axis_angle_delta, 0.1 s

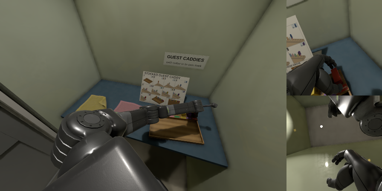R 242 -261 443, 83 -10 55, -52 23 82, 50, tips 15 14 124, 24 79 125, 6 80 125, -10 40 66, -22 39 59. L 671 134 69, 21 -25 -94, -78 -63 -1, 57, tips 15 -10 124, 24 -82 126, 7 -82 126, -10 -42 58, -22 -41 53. Base. Head 48 43. Camera 46 61 689, 49 55 -68, 74 -67 0

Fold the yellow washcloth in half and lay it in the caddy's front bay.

right position: 0.0 0.0 0.0; thumb: 0.0 0.0 0.0; index: 0.0 0.0 -0.1; ring: 0.0 0.0 0.0; little: 0.0 0.0 0.0
left position: -0.1 0.1 2.2; rotation: 0.05 0.02 -1.00 0.5; gripper: 6.3; thumb: 0.0 0.2 0.0; index: 0.0 -0.4 0.0; middle: 0.0 -0.4 0.0; ring: 0.0 0.1 0.2; little: 0.1 0.3 0.4
